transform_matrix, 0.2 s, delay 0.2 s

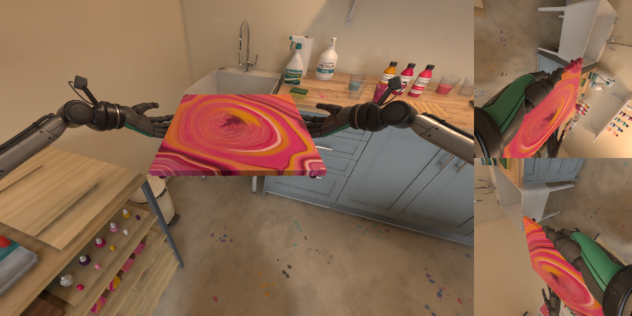R 633 -193 279, 52 84 14, 44 -11 -89, 15, tips 69 88 87, 30 114 118, 5 122 125, -19 114 119, -42 97 103. L 632 188 279, 50 -85 14, -44 -11 89, 16, tips 69 -87 87, 30 -114 118, 5 -122 125, -19 -115 119, -43 -97 103. Base. Head 0 38. Camera 109 0 539, 76 0 -66, 0 -100 0
right matrix: 0.738 0.435 0.515 0.633 -0.523 -0.113 0.845 -0.193 0.426 -0.893 0.145 0.279; gripper: 0.015; thumb: 0.069 0.088 0.087; index: 0.030 0.114 0.118; middle: 0.005 0.122 0.125; ring: -0.019 0.114 0.119; little: -0.042 0.097 0.103
left matrix: 0.747 -0.439 0.499 0.632 0.508 -0.107 -0.855 0.188 0.429 0.892 0.143 0.279; gripper: 0.016; thumb: 0.069 -0.087 0.087; index: 0.030 -0.114 0.118; middle: 0.005 -0.122 0.125; ring: -0.019 -0.115 0.119; little: -0.043 -0.097 0.103
base: 0.000 0.000 0.000
head: -0.001 0.663

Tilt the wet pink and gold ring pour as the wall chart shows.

right matrix: 0.738 0.435 0.515 0.632 -0.523 -0.114 0.845 -0.193 0.426 -0.893 0.143 0.319; gripper: 0.014; middle: 0.006 0.119 0.125; little: -0.042 0.096 0.103
left matrix: 0.748 -0.437 0.500 0.633 0.508 -0.108 -0.855 0.188 0.428 0.893 0.142 0.318; gripper: 0.015; middle: 0.006 -0.119 0.126; little: -0.042 -0.097 0.103
